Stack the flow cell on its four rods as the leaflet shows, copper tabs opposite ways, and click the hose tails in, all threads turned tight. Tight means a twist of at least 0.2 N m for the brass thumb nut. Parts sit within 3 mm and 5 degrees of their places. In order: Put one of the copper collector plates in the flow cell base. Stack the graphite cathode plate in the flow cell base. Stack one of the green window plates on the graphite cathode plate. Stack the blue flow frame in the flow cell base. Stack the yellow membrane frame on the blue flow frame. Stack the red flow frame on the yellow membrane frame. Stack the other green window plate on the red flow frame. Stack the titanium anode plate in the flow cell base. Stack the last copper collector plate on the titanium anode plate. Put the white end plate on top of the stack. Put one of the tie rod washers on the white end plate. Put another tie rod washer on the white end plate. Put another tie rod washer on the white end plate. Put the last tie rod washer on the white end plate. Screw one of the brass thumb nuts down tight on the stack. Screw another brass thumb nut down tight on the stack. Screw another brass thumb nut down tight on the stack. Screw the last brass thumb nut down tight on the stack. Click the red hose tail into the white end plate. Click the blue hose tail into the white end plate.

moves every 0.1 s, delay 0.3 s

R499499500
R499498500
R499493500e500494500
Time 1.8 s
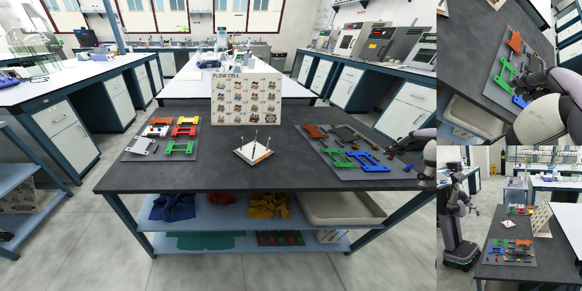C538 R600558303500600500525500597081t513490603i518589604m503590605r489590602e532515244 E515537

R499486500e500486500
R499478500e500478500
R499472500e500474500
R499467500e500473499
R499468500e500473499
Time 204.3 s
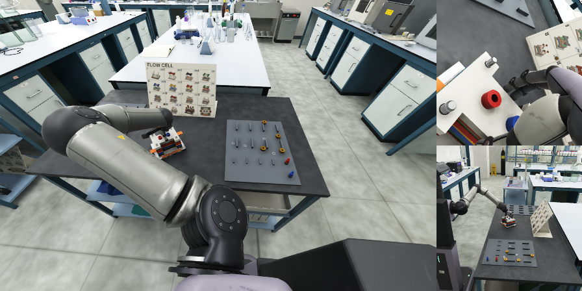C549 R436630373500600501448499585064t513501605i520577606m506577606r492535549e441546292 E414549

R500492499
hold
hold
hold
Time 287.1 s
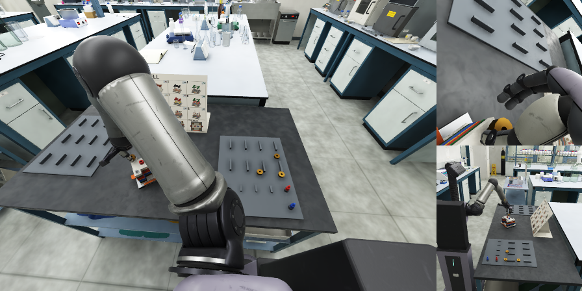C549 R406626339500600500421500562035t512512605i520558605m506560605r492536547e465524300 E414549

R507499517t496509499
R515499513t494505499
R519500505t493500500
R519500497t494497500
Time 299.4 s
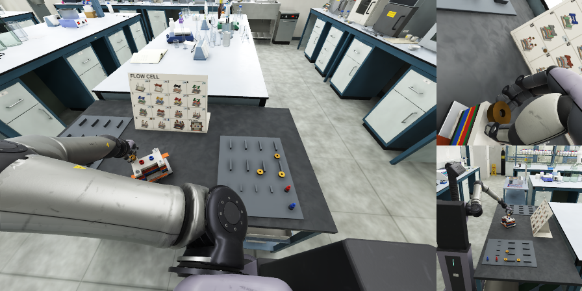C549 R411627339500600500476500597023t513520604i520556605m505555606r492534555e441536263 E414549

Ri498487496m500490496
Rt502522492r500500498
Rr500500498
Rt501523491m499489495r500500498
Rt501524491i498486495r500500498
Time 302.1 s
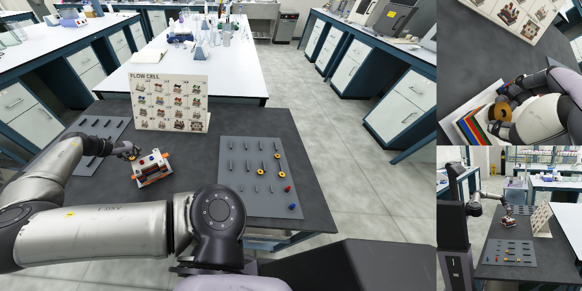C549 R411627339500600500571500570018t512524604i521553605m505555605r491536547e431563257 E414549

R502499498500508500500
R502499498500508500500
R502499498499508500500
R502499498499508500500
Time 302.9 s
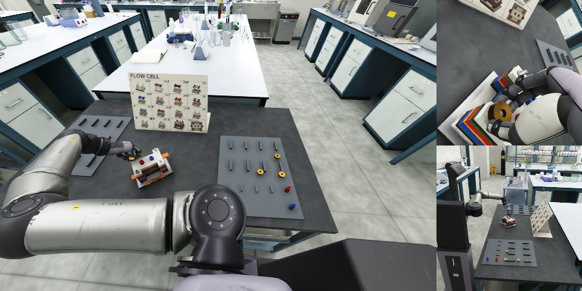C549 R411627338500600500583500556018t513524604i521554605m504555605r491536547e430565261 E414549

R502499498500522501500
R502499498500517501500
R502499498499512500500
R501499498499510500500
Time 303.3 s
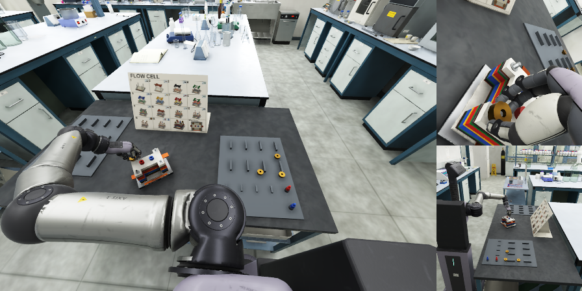C549 R411627338501600500592499538018t513524604i521553605m504555605r491536547e430566266 E414549

R501499498499509500500
R501499498500508500500
R501499498500510500500
R501499498500515501500
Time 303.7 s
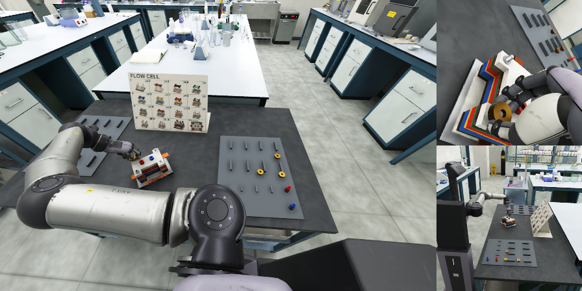C549 R411627339500600500598500522018t513524604i521553605m504555604r491536547e430567271 E414549

R501499498499520501500
R501499498499523501500
R501499498499524500500
R501499497500525500500
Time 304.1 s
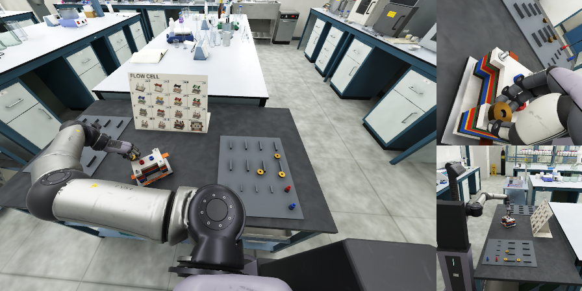C549 R411627339501600501599499510018t512524604i521553605m504555604r491536547e430568274 E414549

R501499497500522500500
R501499497499518501500
R501498498499513501500
R501498497499510501500
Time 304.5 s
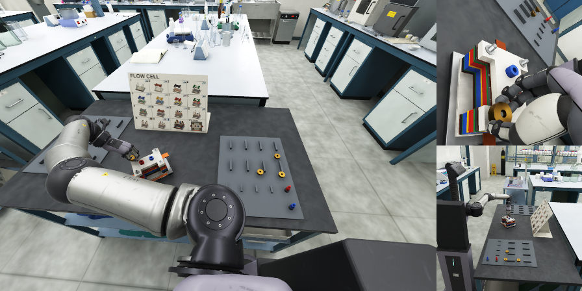C549 R411627339501600500599499484018t512524604i521553605m504555604r491536547e432569282 E414549

R501499497500508501500
R500499497500508501500
R500499497500508501500
R500499497499508501500
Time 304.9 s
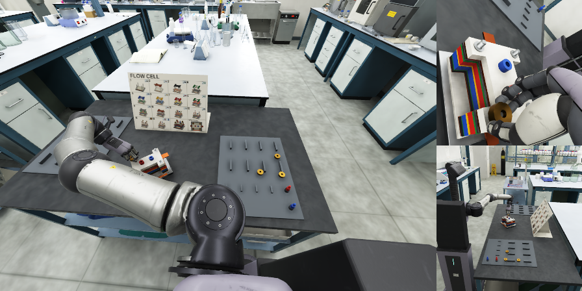C549 R411627338501600500594499467018t511524604i520553605m504555604r491536547e433570287 E414549

R500499497499508501500
R500499497499509501500
R500499497499509501500
R500498498500508501500
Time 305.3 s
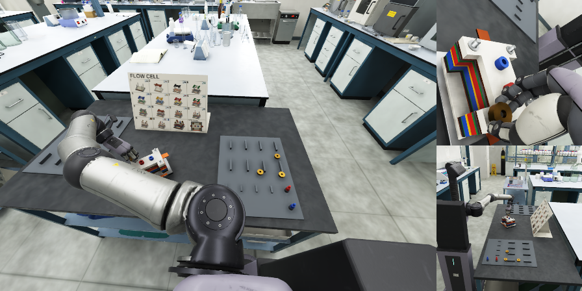C549 R411627338501600501591500458018t511524604i521553605m504555604r491536547e434570289 E414549

R500498497500508501500
R500499497500508501500t508530487
R500499497499508501500
R500499498499508501500
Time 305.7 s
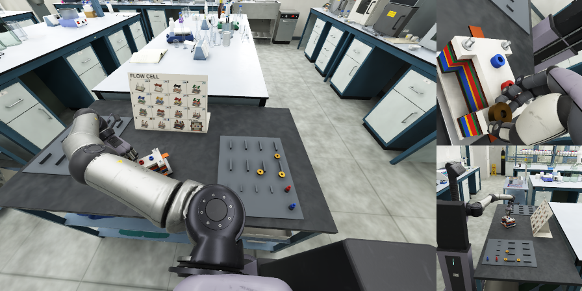C549 R411627338501600500586500450017t511524604i521553605m504555604r491536547e435570291 E414549

R500499498499508501500
R500499498500509501500
R500499498500508501500
hold
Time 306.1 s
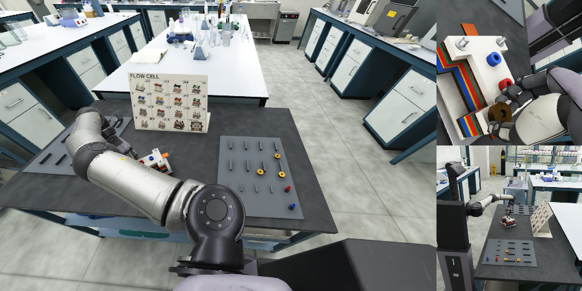C549 R411627338501600500582500442017t511524604i521553605m504554604r491536547e435570293 E414549

hold
hold
Rt510530487i496484494m501487494
hold
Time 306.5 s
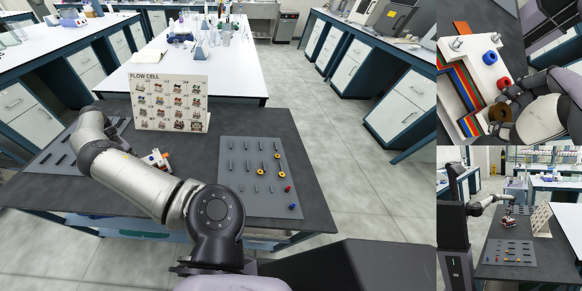C549 R411627339501600500576500435017t511524604i521553605m504554604r491536547e436570295 E414549

Rt508524490i497487495m501489495
Rt502510497i499495498m500496498
R500499498499498501500t499500500i501500500m499500500
R500499498499483501500t499498500i500502500m499502500e495503488
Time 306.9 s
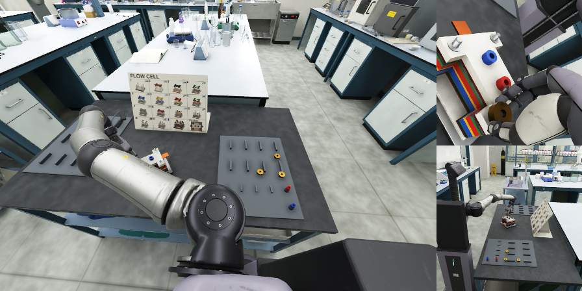C549 R411627339500600500576500435017t512524604i520553605m504554604r491536547e436570295 E414549

R500499498500464501500t499497500i500503500m499503500
R500499498500449500500t500497500i500504500m500504500
R500498498501442500500t500495500i500506500m501505501r500499503
R501498499501439500500t501497500i499505500m501502501r500499504
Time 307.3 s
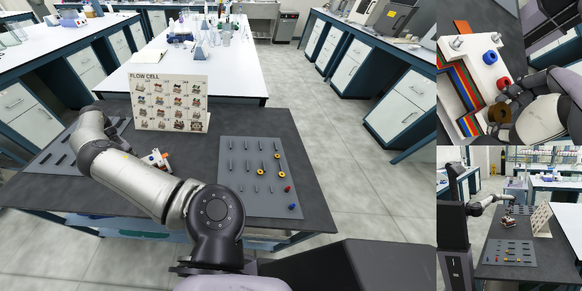C549 R411627338499600499579500439021t511522604i521555605m504556605r491536547e436570294 E414549

R502498500501438500500i499503500m501501500r500499504
R502498500501438499500t501500500i499500500m501500500r500499504e496490439
R502498499501439499500r501499504
R501497499501439499500
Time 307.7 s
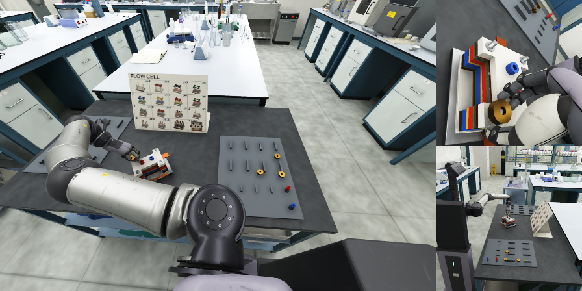C549 R411627338498600499600502495031t511518604i521560605m504560605r491536549e431569279 E414549

R501497499501439499500r500499503
R502497500502439500500e512461472
R502498499502441500500e516448491
R501498498502457500500
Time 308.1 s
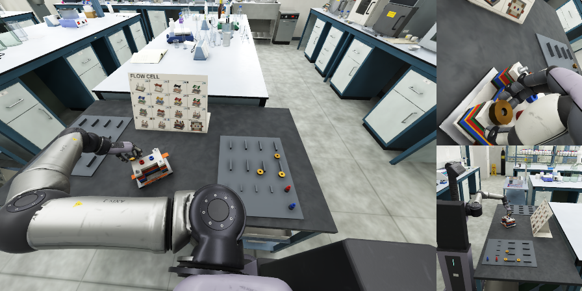C549 R411627338499600498579502561031t512517604i520561605m505560605r492534554e430564260 E414549

R500499497501476500500
hold
hold
hold
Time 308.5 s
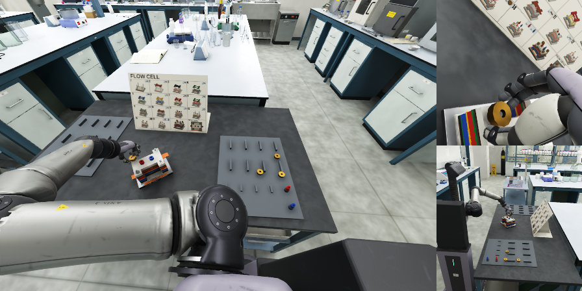C549 R411627339500600499526501597031t512517604i520560605m505560605r491534556e434550254 E414549

hold
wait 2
R501499500
hold
hold
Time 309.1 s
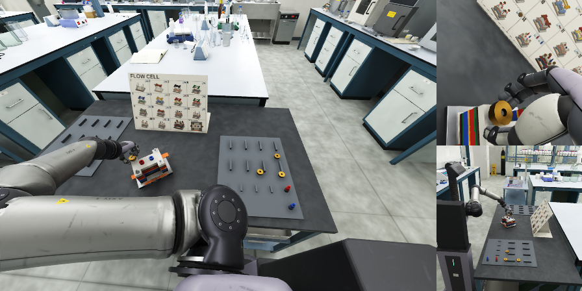C549 R411627338500600499518501598031t512517604i520560605m505560605r491534556e435547255 E414549

hold
R501498499
Rt500504500i500496500m500496500
Rt500505500i500495500m500495500
Ri500495500
R501499499t500504500i500495500m500495500
Rt500504500i500499500m501500500
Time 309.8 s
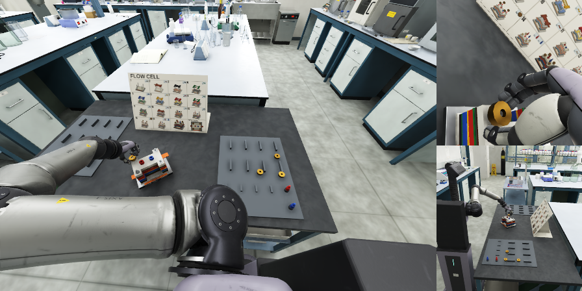C549 R411627339499600499518501598030t512518604i520560605m505560605r491534556e435547255 E414549

Rt501505499i499497499m500498499
Rt502516495i499491497m500493497r500500498
Rt503526489i498485495m499486494
Rt503528488i498484495m499485494r501500497
Rt503528488i497483494
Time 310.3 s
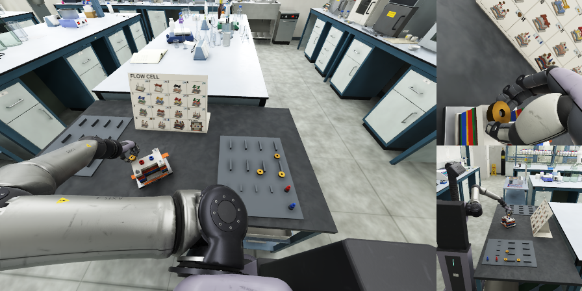C549 R411626339499600499518501598021t512523605i520556606m505556605r491534556e435547255 E414549

Rr500500498
Rt504528488r500500498
Rr500500498
hold
Rr500500498
R501499499500503500500
R501499498500509500500
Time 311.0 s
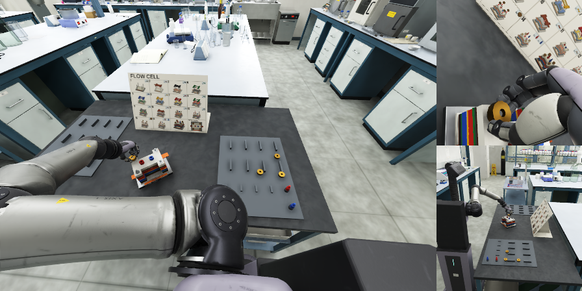C549 R411627339500600499518501598018t512525604i519555605m504554605r492534551e435547255 E414549

R501499498500514500500r500501498
R501499498500517500500
R501499499500519500500
R501499498500519500500
R502499498500519500500t508528488m500486494r500501499
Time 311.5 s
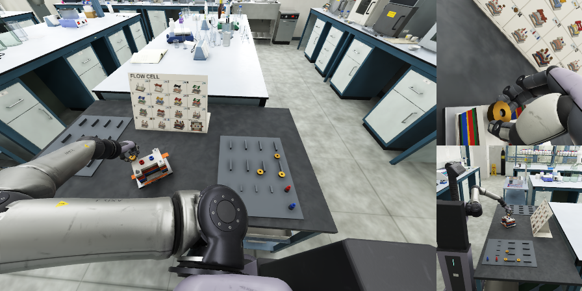C549 R411627339499600499526501597018t511525604i519555605m504554605r492534549e435549254 E414549

R502499498500519500500
R502499498500516500500
R502499498500511500500
Rt511528488m499485493r500501500
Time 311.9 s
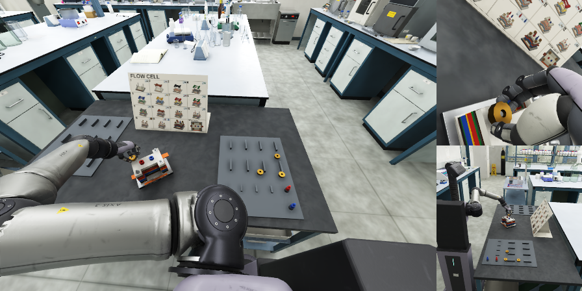C549 R411627339499600499545501589017t508525604i520554605m505555605r492535548e433555254 E414549

hold
hold
hold
R502499498500504500500t512528487
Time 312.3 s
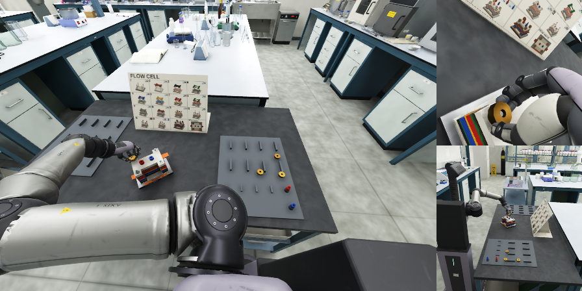C549 R411627338499600500557501582017t508525604i520554605m506555605r492536547e432557255 E414549

R502499498500507500500
R502499498500510500500
R501499498500511500500
R501499498499511500500
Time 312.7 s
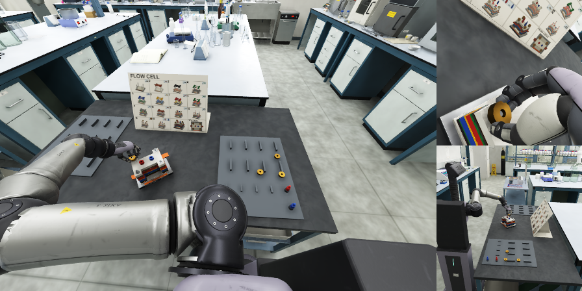C549 R411627338499600500558500581017t509525604i520554605m506555605r492537547e432557255 E414549

R501499498499511500500
R501498498500511500500
R501498498500510500500t512529487
R501499498500507500500
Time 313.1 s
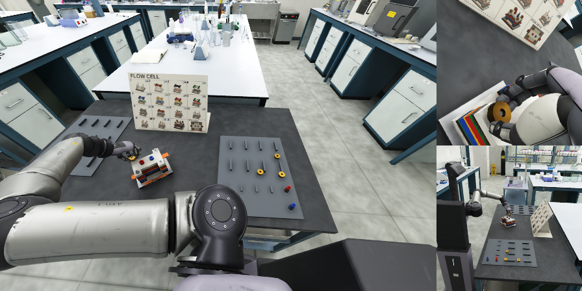C549 R411627338500600500567500574017t510525604i520554605m506555605r492537547e432559257 E414549

hold
hold
hold
R501499499500505500500
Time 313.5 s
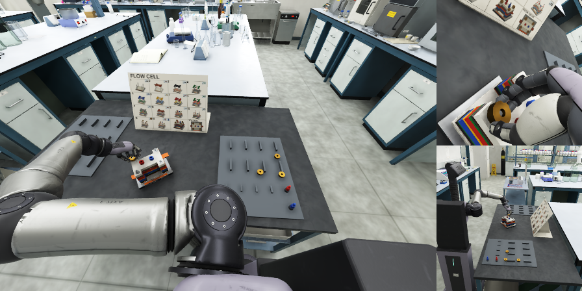C549 R411627338500600500574500567017t509525604i520554605m506555605r492537547e431560259 E414549

R501499498500508500500
R501499498500510501500t514529487m499485493
R501499498500511501500
R501498498500512501500
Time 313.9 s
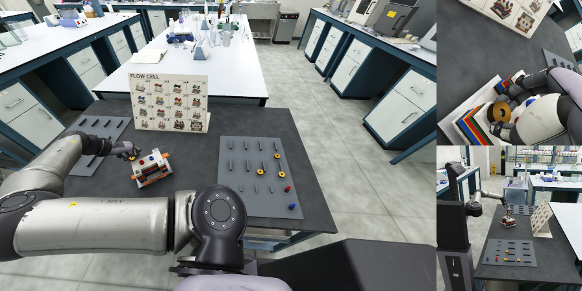C549 R411627338500600500576500565017t509525604i520554605m506555605r492537547e431561259 E414549

R501499499500511500500
R501499499500508500500t516529486i497484494m497484492
hold
hold
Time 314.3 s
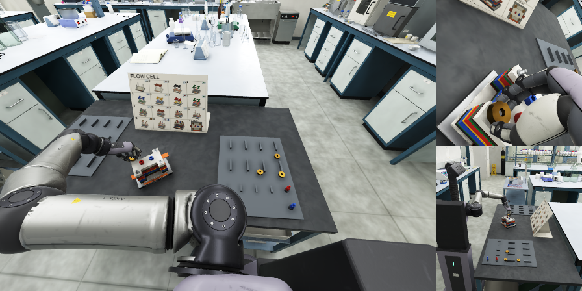C549 R411627338499600500583501556017t508525604i521554605m507555605r492537547e430561261 E414549

Rt517529486i496483493m501489495
Rt517529486i496482493m502491496
hold
Rt509515495i497490497m500495498
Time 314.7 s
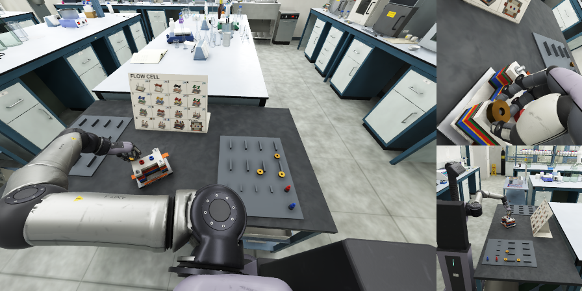C549 R411627338500600500586500552015t509526603i522555605m503551604r492537547e430562263 E414549

Rt499500500i499500500m499499500
Rt499499500i499501500m499501500
Rt500498500i500503500m499502500
Rt501497500i500504500m499504500
hold
Rt502497500
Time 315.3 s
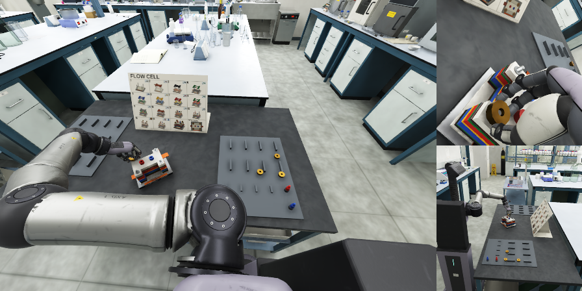C549 R411627338500600500586500551019t507523604i522556605m503553604r492537547e430562263 E414549

Rt501499500m500500499
hold
Rt502499500i499499500m501501500r500499503
Rt503499501m502503502r500499504
Rr500499504
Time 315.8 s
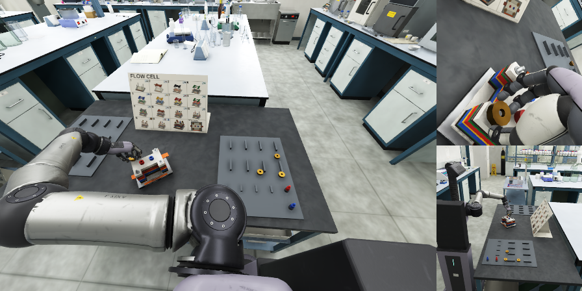C549 R411627338500600500586500551025t509520604i522560605m502556604r492537547e430562263 E414549

Rt502500501i499500500m502502501r500499505
hold
Rm501501500r500499504
Rr500499502
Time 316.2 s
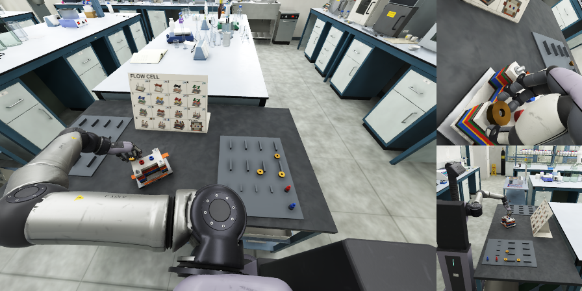C549 R411627338500600500586500551027t511519604i521559605m504558605r492535551e430562263 E414549

hold
R500498498
hold
hold
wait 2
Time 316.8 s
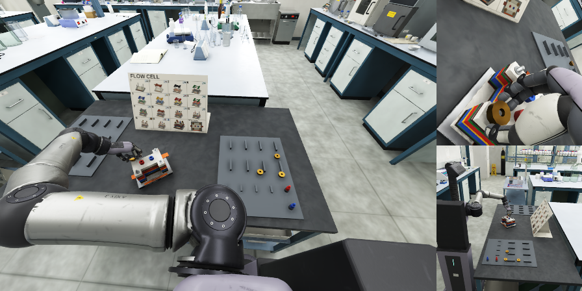C549 R411627338500600500586500551027t512520605i520559605m505559605r492534555e430562263 E414549

R501499499e498510497
Re497519494
Re497527491
Re497531493
R501498499t501497500i500503500m500503500e498529494
R507489501500500500500t501496500i500504500m500504500
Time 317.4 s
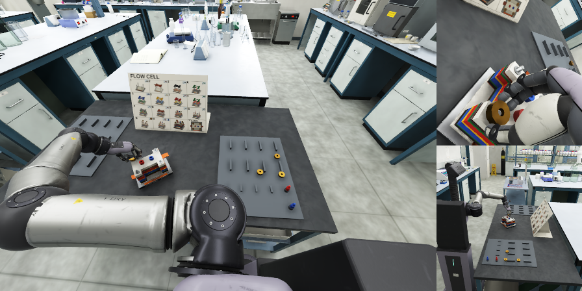C549 R411626338500600500586500551027t512520605i520559605m505559605r492534555e430565262 E414549

R517479505
R535478511500501500500
R552484516
R564492519500501500500
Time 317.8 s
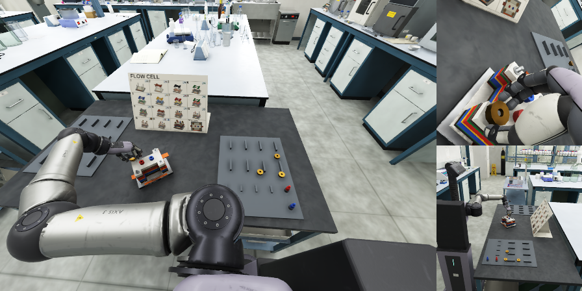C549 R412626338500600500586500551031t513518605i520561605m505561605r492534555e430573260 E414549

R569497520500501500500e500494505
R570498519
R571499518500502499500
R571499516
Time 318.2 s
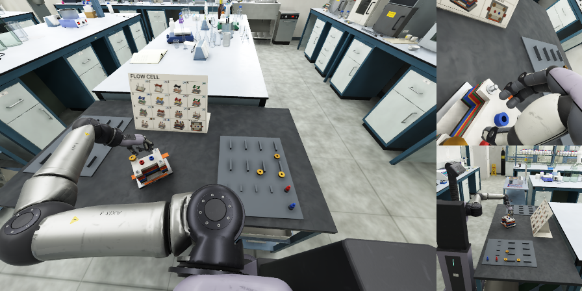C549 R426621344499600499586501550035t513516605i520563605m505563605r492534555e430569259 E414549

R572499514e501491522
R572500512e502490525
R572501511501501499500e503489528
R572502510e505487533
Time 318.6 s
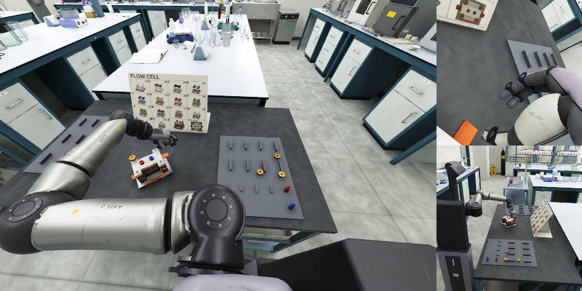C549 R449620350499600499587501549035t513516605i520563605m505563605r492534555e430566263 E414549

R572504509501502500500e508485539
R572505507e512483544
R573506506500502500500
R573506506
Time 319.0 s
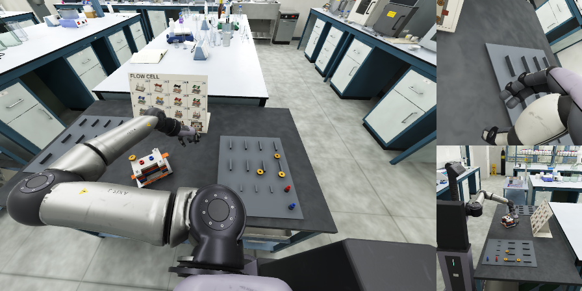C549 R473621355500600499588501548035t513516605i520563605m505563605r492534555e431562272 E414549

R572506505
R572506504501501499500
R572505501e545473552
R573505497500501499500e553472550
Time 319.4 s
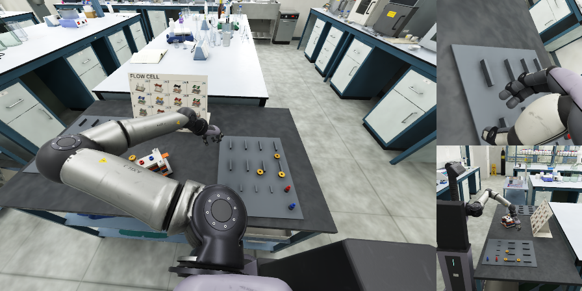C549 R497623358499600499588501547035t513516605i520563605m505563605r492534555e436555288 E414549

R573506494500501499500
R572507492500502499500e568474541
R572508491e568482536
R572508490
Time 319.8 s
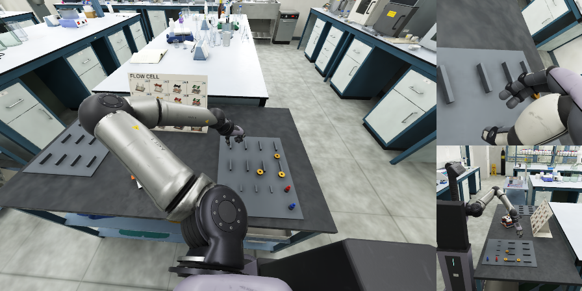C549 R521625359499600500589501546035t513516605i520563605m505563605r492534555e450545306 E414549

R571507490499501499500
R570507490
R566508491500501499500
R552513492
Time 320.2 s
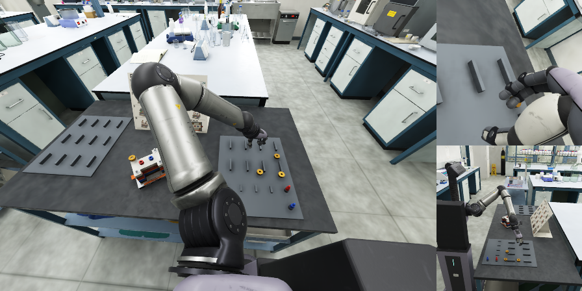C549 R545627357499600500590501544035t513516605i520563605m505563605r492534555e472538319 E414549

R535519494
R518516496
R508509498
hold
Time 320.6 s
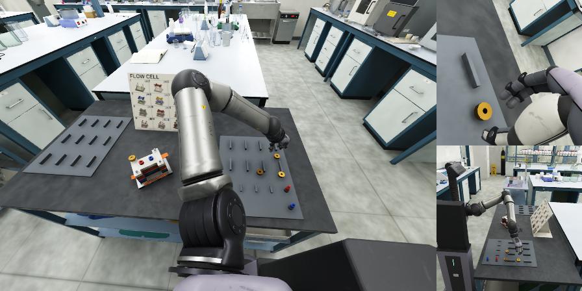C549 R568631354499600499590501543035t513516605i520563605m505563605r492534555e486547328 E414549

R500500499
hold
hold
hold
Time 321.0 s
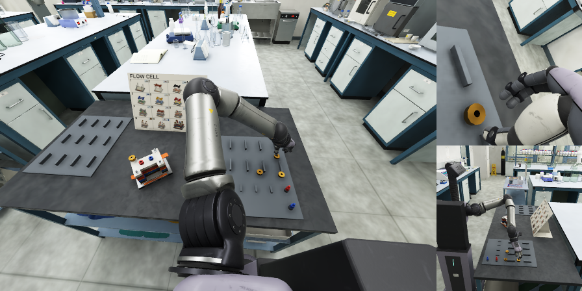C549 R573635353500600500590500543035t513516605i520563605m505563605r492534555e490552331 E414549

hold
R498499500
R497499500
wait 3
R499508501
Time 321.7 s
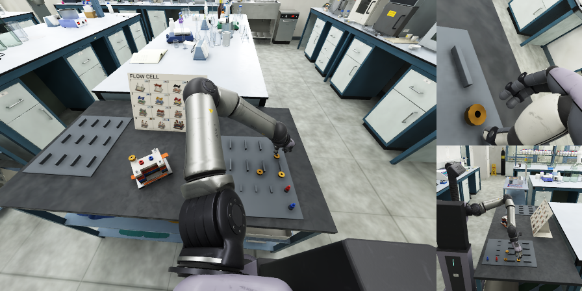C549 R572635354500600500590500543035t513516605i520563605m505563605r492534555e490552331 E414549

R499516504
R499521505500499500500
R499520504
R499519501
R499516499
